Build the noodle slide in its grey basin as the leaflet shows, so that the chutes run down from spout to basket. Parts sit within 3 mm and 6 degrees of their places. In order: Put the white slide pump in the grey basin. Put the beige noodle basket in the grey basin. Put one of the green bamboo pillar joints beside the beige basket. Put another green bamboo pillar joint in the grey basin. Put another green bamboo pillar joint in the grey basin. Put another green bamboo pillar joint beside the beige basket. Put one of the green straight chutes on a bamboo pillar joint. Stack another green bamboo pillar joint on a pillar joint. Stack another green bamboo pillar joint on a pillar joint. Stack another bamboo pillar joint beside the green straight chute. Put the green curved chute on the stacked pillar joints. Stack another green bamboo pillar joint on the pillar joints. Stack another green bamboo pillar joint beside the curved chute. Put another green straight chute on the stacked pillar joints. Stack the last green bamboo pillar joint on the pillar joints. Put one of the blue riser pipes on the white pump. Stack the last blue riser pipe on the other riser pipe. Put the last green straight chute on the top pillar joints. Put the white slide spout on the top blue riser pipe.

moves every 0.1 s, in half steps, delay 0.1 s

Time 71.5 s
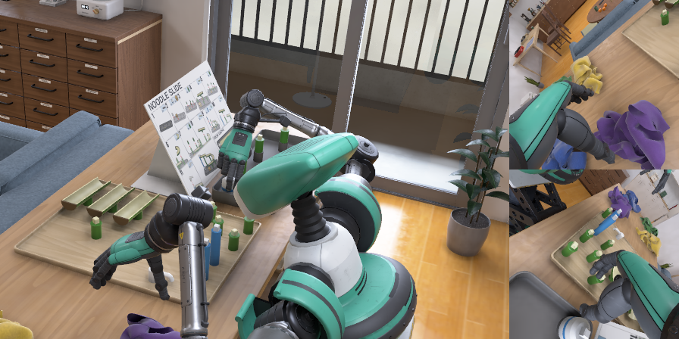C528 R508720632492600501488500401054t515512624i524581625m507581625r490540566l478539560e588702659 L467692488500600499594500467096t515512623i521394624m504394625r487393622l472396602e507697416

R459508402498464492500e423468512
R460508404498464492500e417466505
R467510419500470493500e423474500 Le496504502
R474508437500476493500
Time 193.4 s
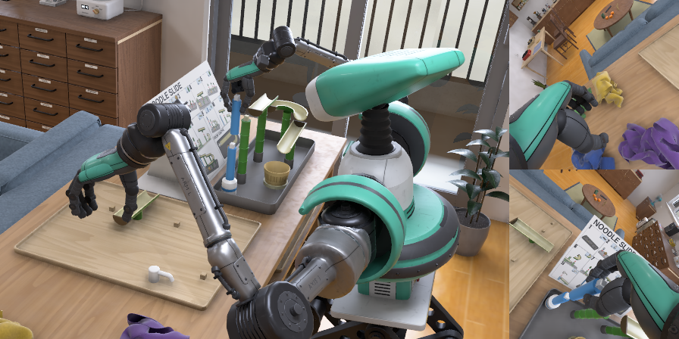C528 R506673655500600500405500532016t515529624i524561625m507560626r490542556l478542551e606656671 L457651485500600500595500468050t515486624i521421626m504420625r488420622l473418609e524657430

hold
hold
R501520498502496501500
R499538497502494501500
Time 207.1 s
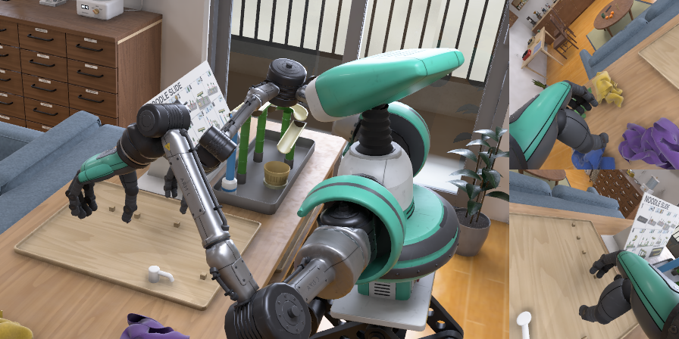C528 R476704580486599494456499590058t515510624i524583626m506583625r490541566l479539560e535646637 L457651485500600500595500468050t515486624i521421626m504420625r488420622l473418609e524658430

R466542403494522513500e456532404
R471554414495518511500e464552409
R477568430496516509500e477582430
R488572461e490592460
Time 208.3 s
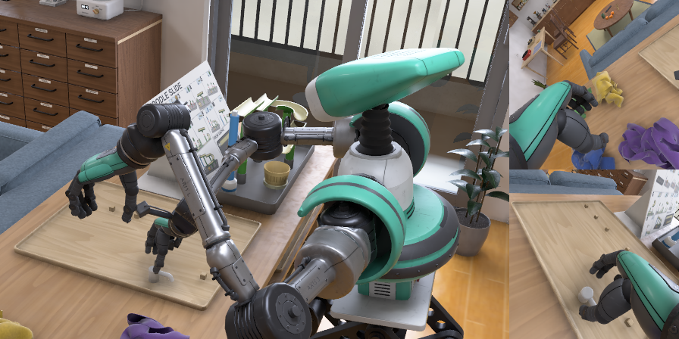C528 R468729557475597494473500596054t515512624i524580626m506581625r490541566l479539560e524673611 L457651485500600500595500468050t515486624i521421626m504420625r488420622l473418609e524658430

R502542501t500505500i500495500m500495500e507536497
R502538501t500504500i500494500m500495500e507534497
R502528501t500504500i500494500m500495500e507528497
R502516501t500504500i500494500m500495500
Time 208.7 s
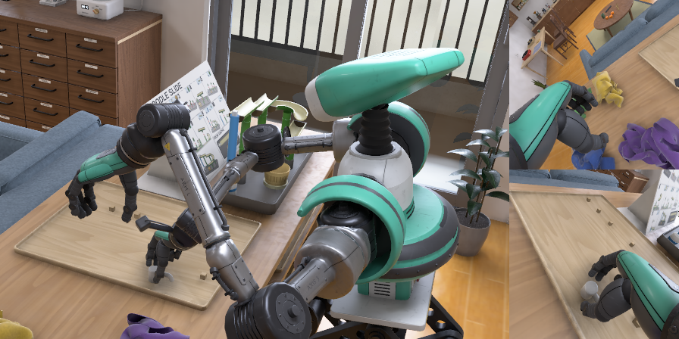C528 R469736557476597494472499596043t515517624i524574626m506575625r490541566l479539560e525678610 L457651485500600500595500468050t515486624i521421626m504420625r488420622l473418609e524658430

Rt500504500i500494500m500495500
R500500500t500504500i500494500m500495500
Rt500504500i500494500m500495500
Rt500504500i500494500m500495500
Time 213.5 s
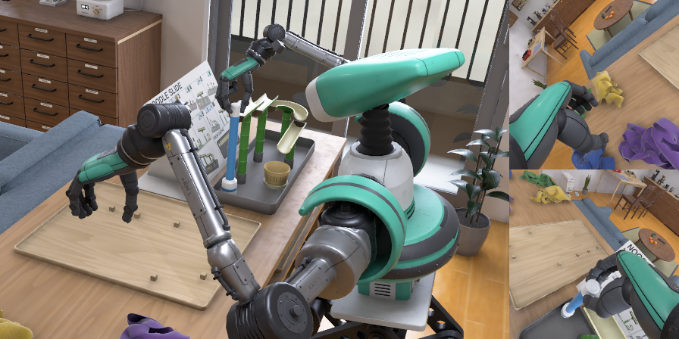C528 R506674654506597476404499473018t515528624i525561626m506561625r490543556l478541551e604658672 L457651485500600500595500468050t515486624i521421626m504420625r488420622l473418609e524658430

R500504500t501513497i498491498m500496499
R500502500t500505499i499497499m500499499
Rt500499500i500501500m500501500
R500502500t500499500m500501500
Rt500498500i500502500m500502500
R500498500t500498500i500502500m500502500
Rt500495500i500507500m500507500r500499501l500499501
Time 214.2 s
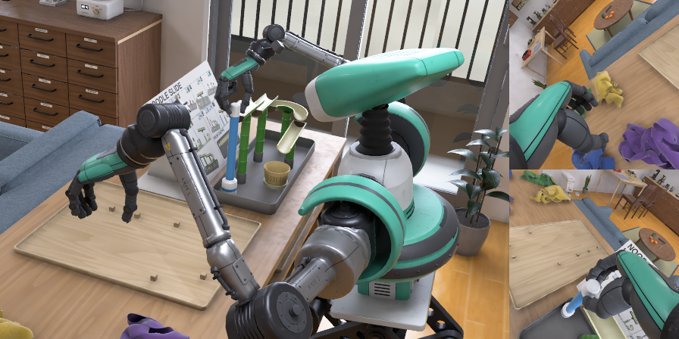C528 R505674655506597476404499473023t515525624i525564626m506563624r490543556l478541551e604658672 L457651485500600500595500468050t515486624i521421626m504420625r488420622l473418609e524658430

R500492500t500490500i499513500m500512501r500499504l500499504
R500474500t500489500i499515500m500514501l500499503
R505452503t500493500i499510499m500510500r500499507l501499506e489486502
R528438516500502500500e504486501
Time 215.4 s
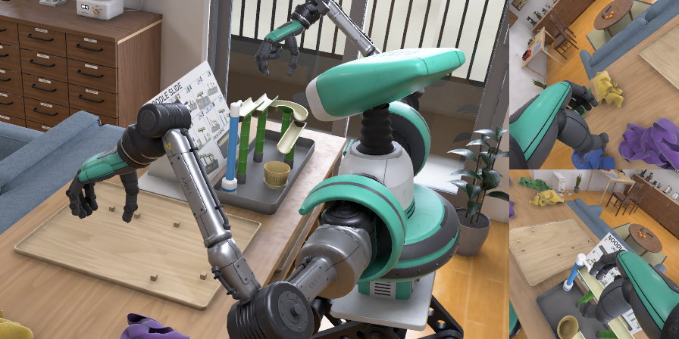C528 R534650672504597475402499481050t515514624i524579625m506579625r490540566l479539559e616657669 L457651485500600500595500468050t515486624i521421626m504420625r488420622l473418609e524657430

hold
hold
R500500500
hold
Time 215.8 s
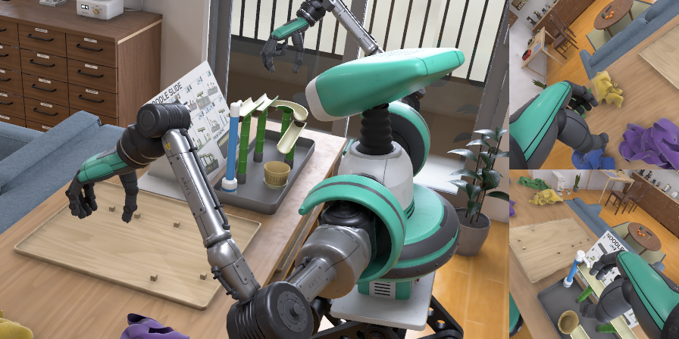C528 R536649673504597476402499481050t515514624i524579625m506579625r490540566l479539559e617657669 L457651485500600500595500468050t515486624i521421626m504420625r488420622l473418609e524657430

hold
hold
hold
hold
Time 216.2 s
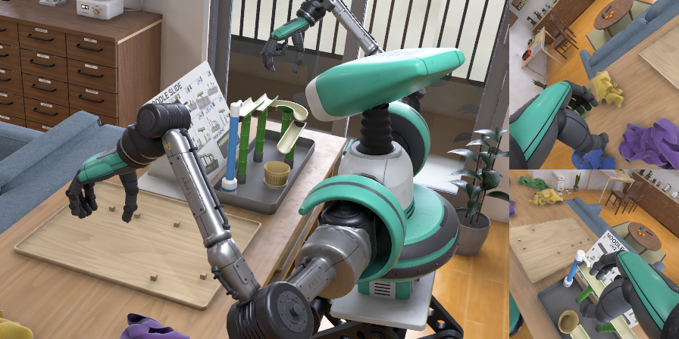C528 R536649673504597476402499481050t515514624i524579625m506579625r490540566l479539559e617657669 L457651485500600500595500468050t515486624i521421626m504420625r488420622l473418609e524657430

hold
hold
hold
hold
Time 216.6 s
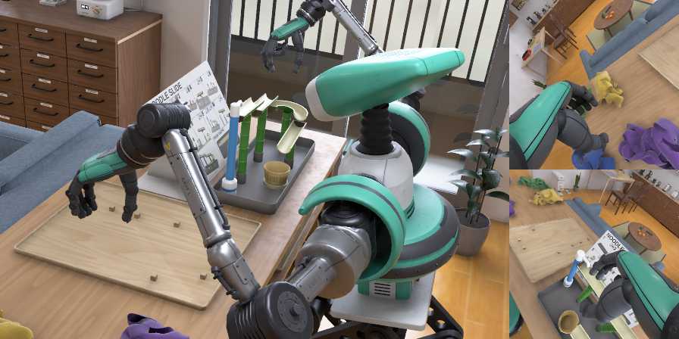C528 R536649673504597476402499481050t515514624i524579625m506579625r490540566l479539559e617657669 L457651485500600500595500468050t515486624i521421626m504420625r488420622l473418609e524657430

done
